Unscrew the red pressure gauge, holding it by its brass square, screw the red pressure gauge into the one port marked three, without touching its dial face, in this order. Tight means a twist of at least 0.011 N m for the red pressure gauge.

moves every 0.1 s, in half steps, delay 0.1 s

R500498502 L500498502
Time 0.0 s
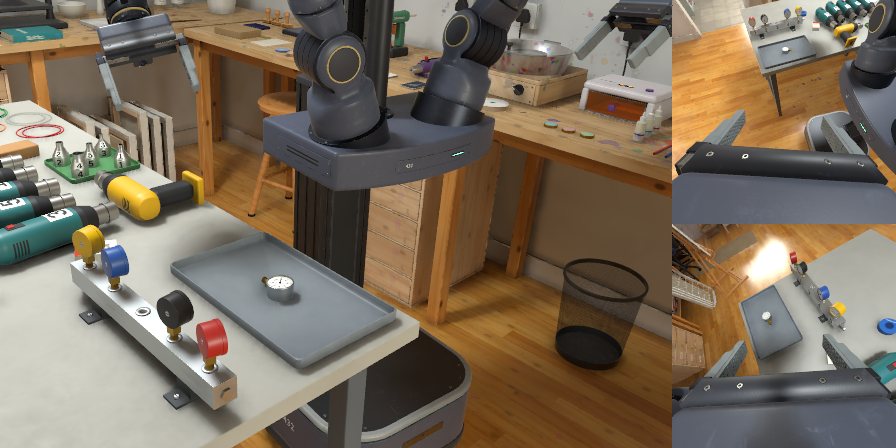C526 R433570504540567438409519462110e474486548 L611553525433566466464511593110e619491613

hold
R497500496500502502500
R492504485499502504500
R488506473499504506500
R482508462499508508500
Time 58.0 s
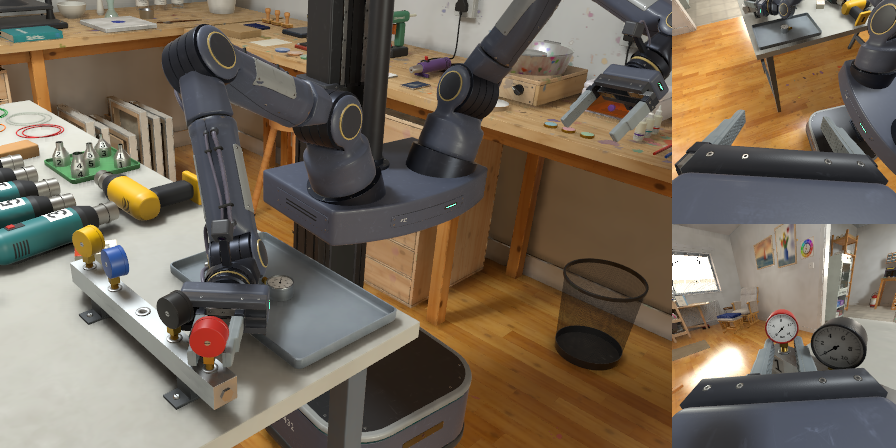C526 R467617404498500400400500502028e449557509 L611583525433566467464511593110e619521613

R500496514e489504508
R501496520498504500500e484504512
R502498526500508500500e489502510
R505496521504518499500e508490499
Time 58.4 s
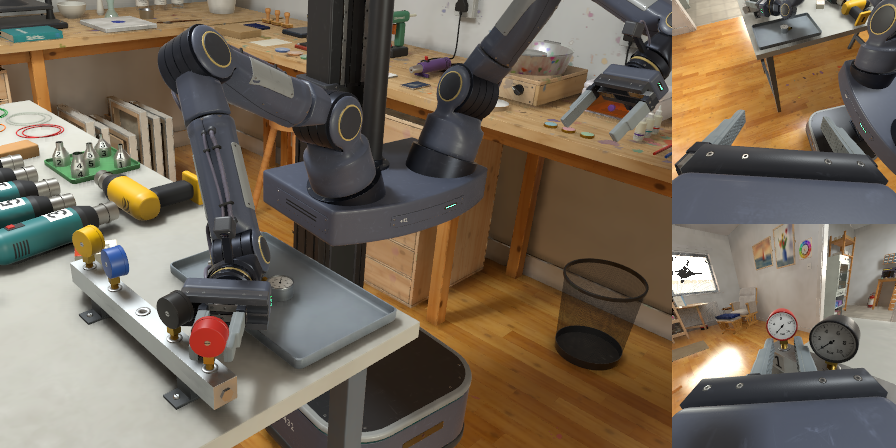C526 R467617407496500400400500504028e447557511 L610583525433566467464511593110e619521613

R506494515508528499489e528482486
R509494509512544498500e548486471
R510496503514560496500
R514498498515568494500
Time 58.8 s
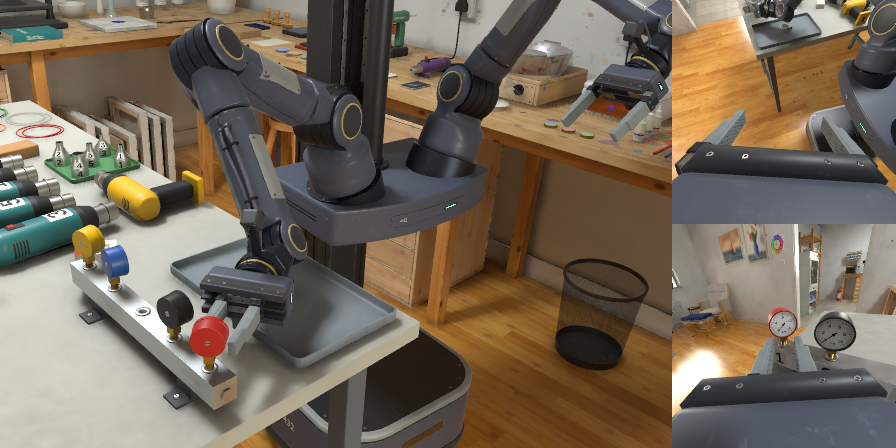C526 R468616409470506405405500530028e452555508 L611583525433566466464511593110e619521613

R512498498515566492500
R514496498515568490500
R516496498514568488500
R516496496512568486500
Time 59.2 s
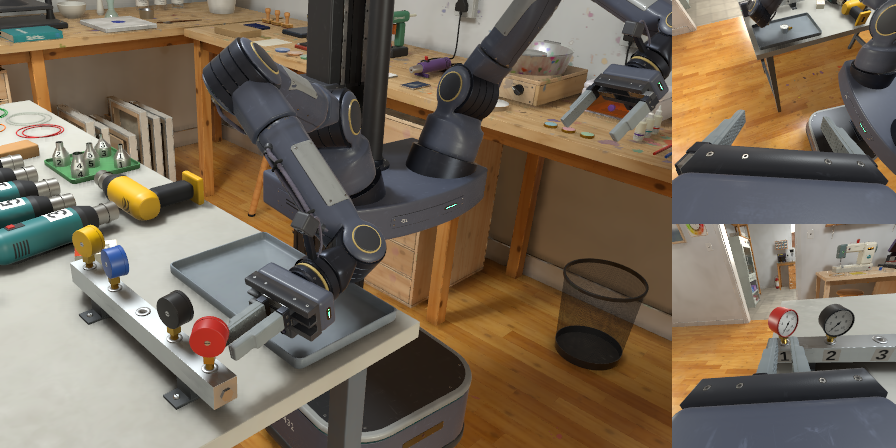C526 R471616408430519431430500571017e466559497 L611583525433566466464511593110e619521613

R513498492508566485500
R507500493506556487500
R499500494504546489500
R497498492503542490500
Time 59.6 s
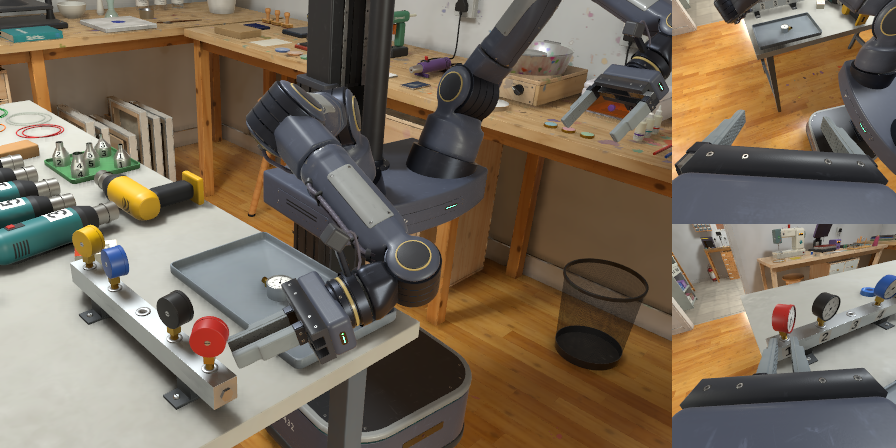C526 R473617406410531470469499595017e483572487 L611583525433566466464511593110e619521613

R499498494501534492500
R501496496499526494500
R500496498499520496500
R498496502
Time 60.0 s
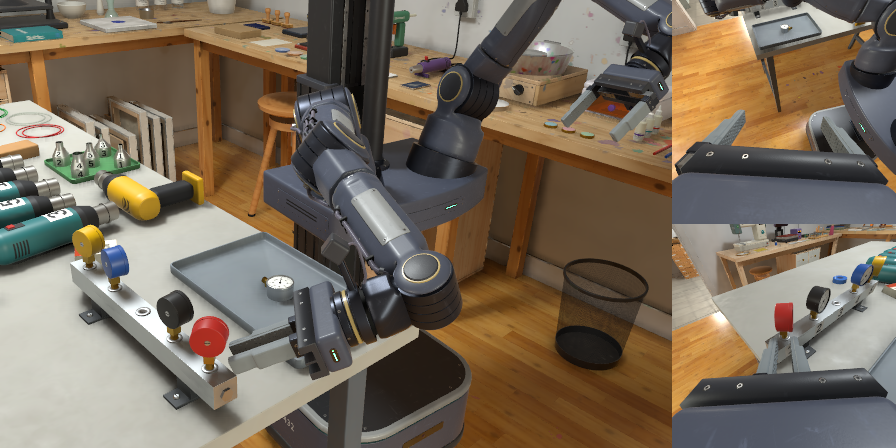C526 R473617404407537493492499600017e500584482 L611583525433566466464511593110e619521613

R499496504498502500500
hold
hold
R490500501
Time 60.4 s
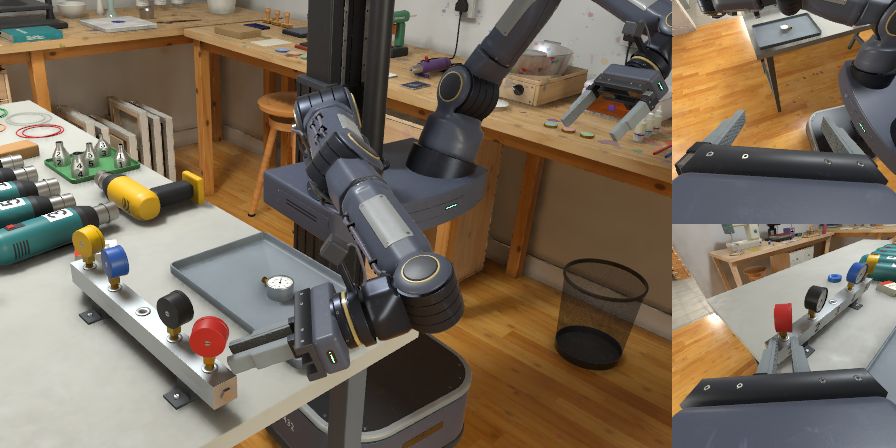C526 R473617405407538496495500600017e505588482 L611583525433566466464511593110e619521613

R480502501
R478502501
R484502502
R490500503
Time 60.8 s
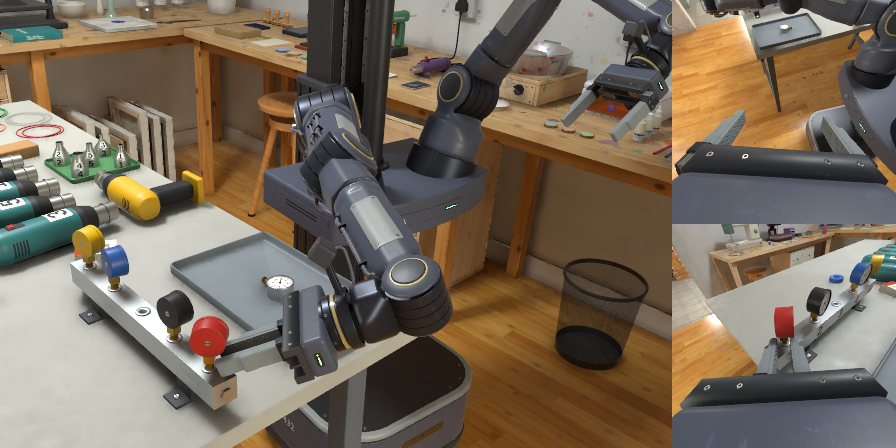C526 R469618404407537495495500600017e503588482 L611583525433566466464511593110e619521613

R492500503500500500492
hold
hold
hold
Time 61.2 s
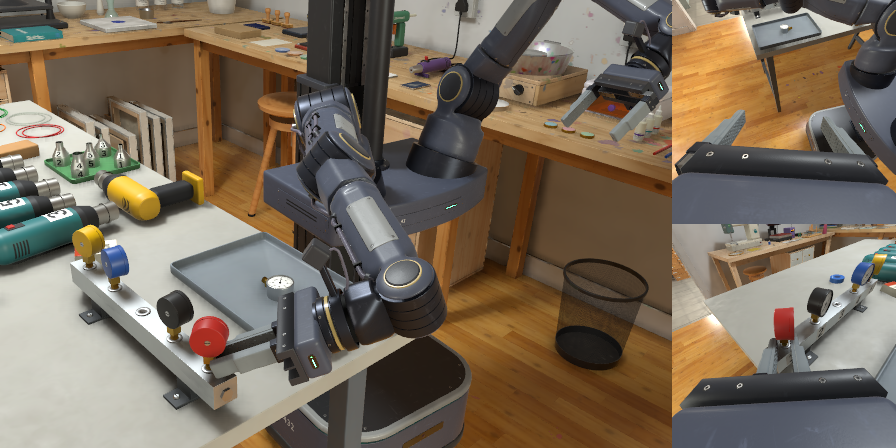C526 R468618404407537496495500600017e502588482 L611583525433566466464511593110e619521613

hold
hold
hold
R500498502498498500500
R500498502498494500500
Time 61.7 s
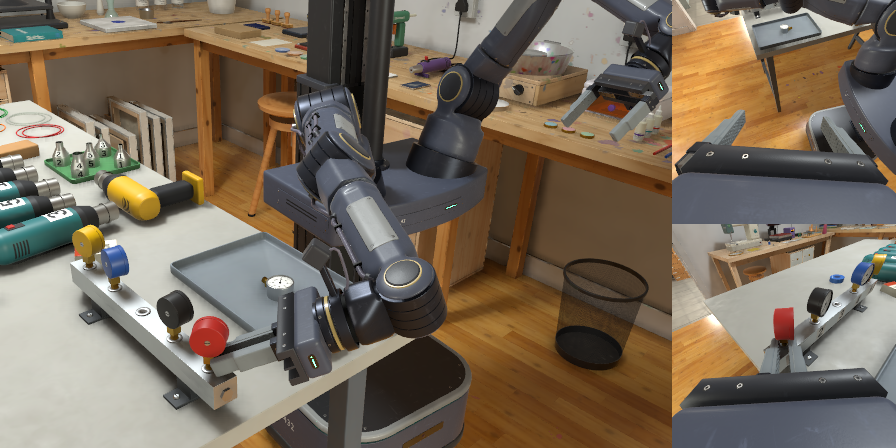C526 R468618404407537495495500600012e502588482 L611583525433566466464511593110e619521613

R498498502500488500500
R499496504500484500500
R499496504500480500500
R499496504500476500500
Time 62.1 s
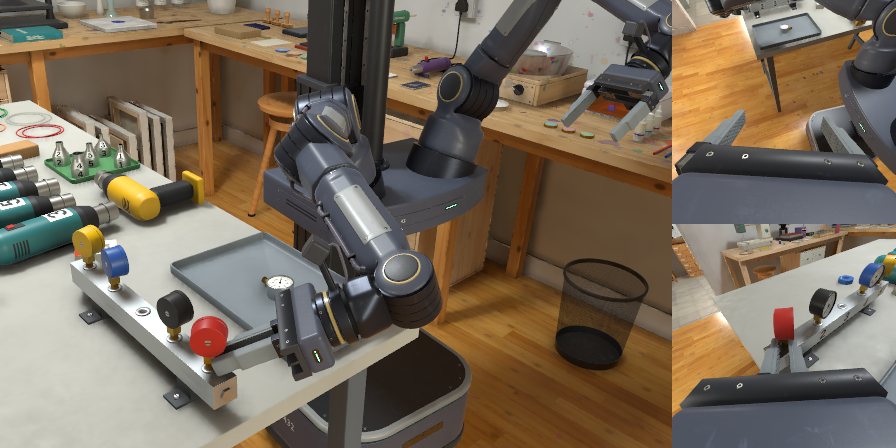C526 R468618404408537486485500599012e494582483 L611583525433566467464511593110e619521613

R499496504500474500500
R499496504500472500500
R499496504500468500500
R499496504500464500500
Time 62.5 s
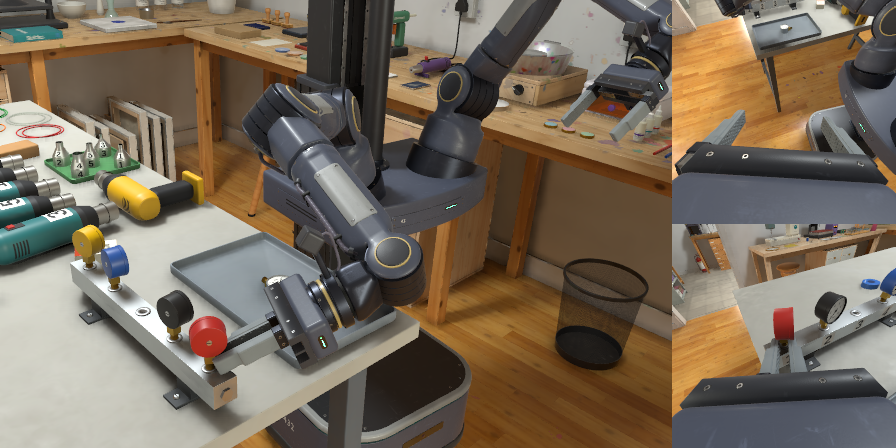C526 R468618404413537467465500594012e482573487 L611583525433566467464511593110e619521613

R499496504500464500500e445464528
R499496504500464500500
R499496504500464500500
R499496504500464500500
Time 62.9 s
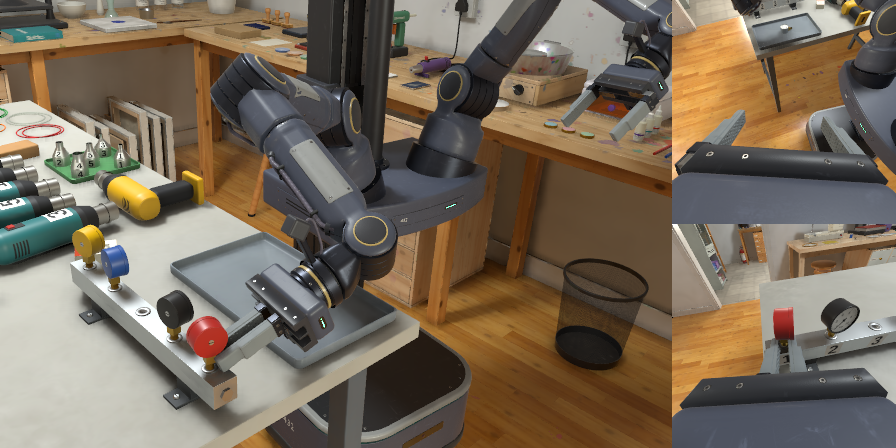C526 R468618405426537444440500580012e470564493 L611583525433566467464511593110e619521613

R497496505500464500500
R497496505500464502500
R496496503500464502500
R496496503500466500500
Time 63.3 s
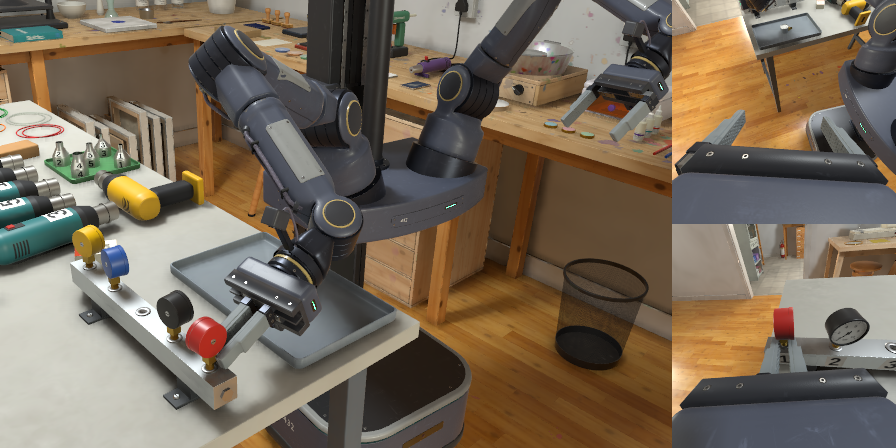C526 R468618405445537426420500560012e461556502 L611583525433566467464511593110e619521613

R496496503500464500500
R496496503500464500500
R496496503498464500500
R496496503498464500500
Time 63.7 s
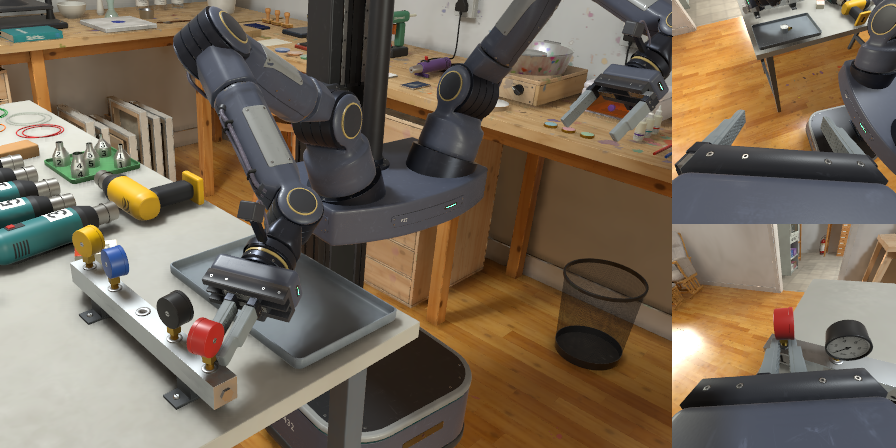C526 R467618405468538413406501534012e453551510 L611583525433566467464511593110e619521613

R496496503500464502500
R498498502500466502500
R496498503500472500500
R496498503500480500505
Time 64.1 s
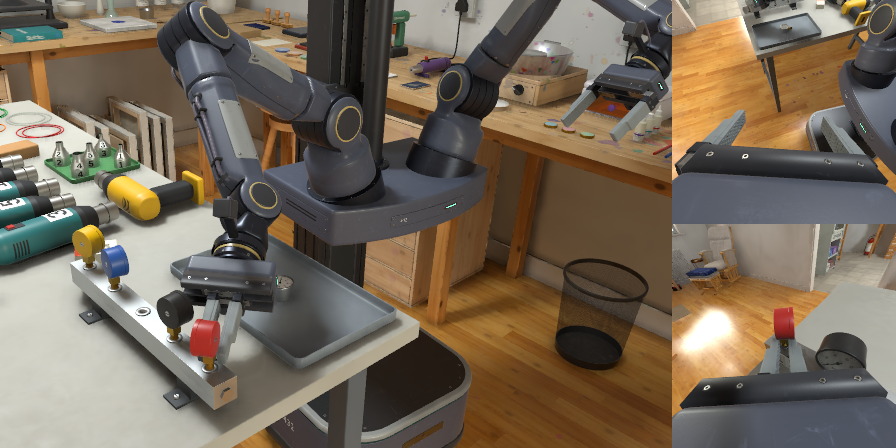C526 R467618405493537408400500508012e446550518 L610583525433566467464511593110e619521613

R498498502500490500500
R498498502
hold
hold
R499496506
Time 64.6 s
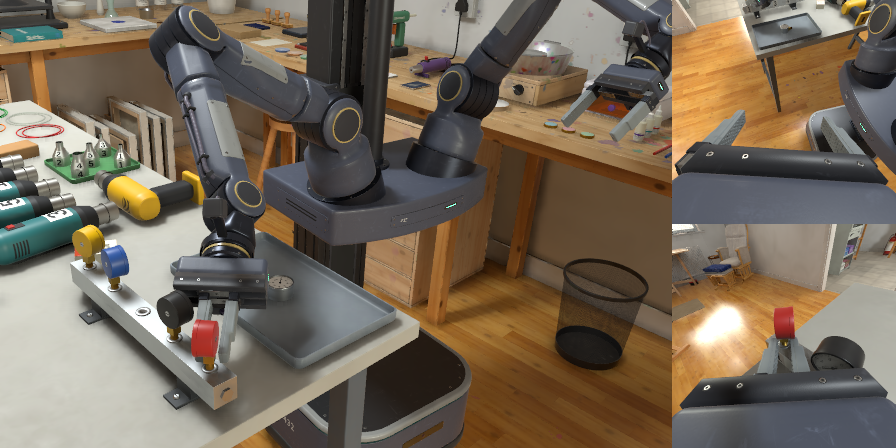C526 R467618406500538407400500501017e442552520 L611583525433566466464511593110e619521613

R500494512
R501492520498502500500
R503490524498508500500
R505490521500518500500
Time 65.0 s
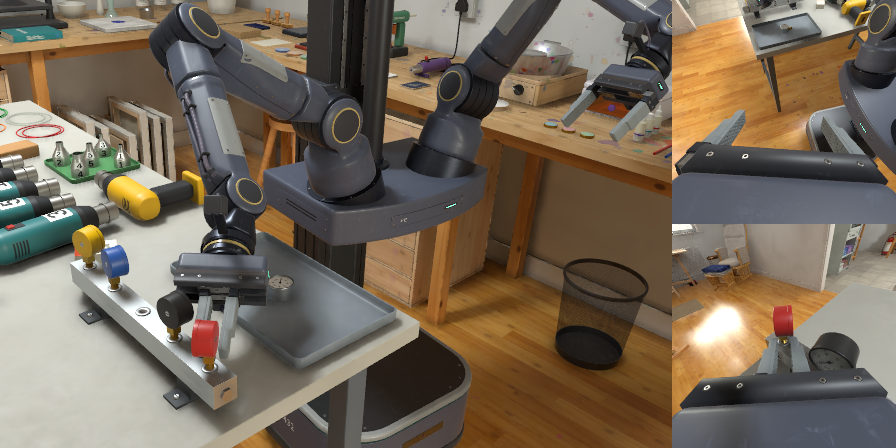C526 R467618408499537407400500501017e442551522 L610583525433566467464511593110e619521613

R508492515500530500500
R511494506500546500500e550492456
R512498500500560500500
R514500498500566500500
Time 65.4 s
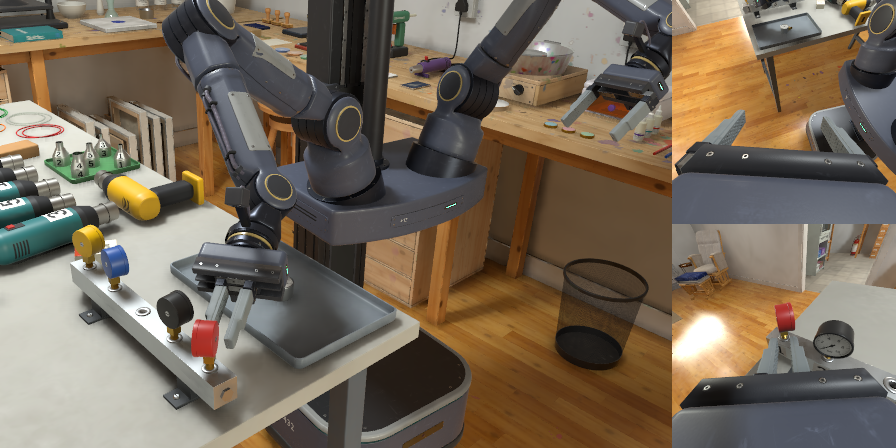C526 R468616411479537409403501523017e449547517 L611583525433566466464511593110e619521613

R516498496500568502500
R513498492502568502500
R513500492502568500500
R511498490500570500500
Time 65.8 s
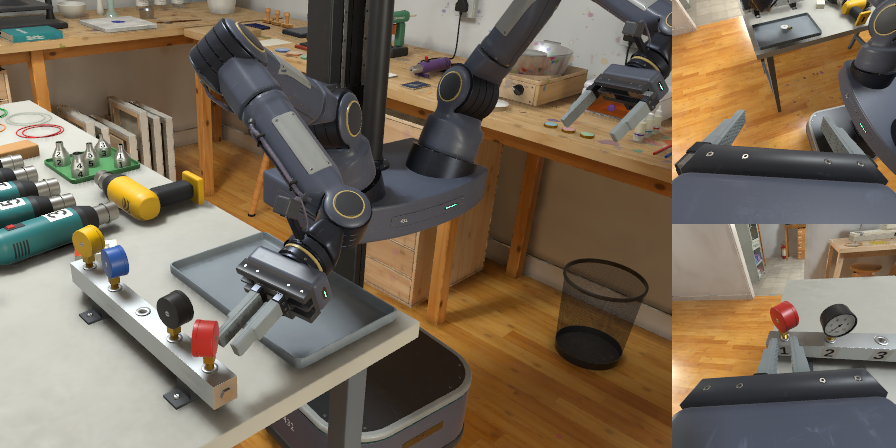C526 R471616409438537431425500566017e463555501 L611583525433566466464511593110e619521613

R511498490500566500500
R507500491500556500500
R499500492498546500500
R497498492498542500500
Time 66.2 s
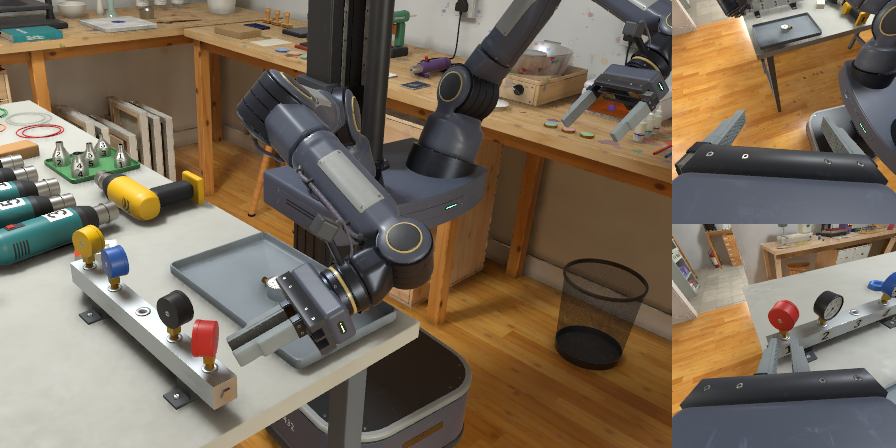C526 R473617406414538467464500593017e482570487 L611583525433566466464511593110e619521613

R499498494500534502500
R501498496500526502500
R500496498498520500500
R498496502498512500500
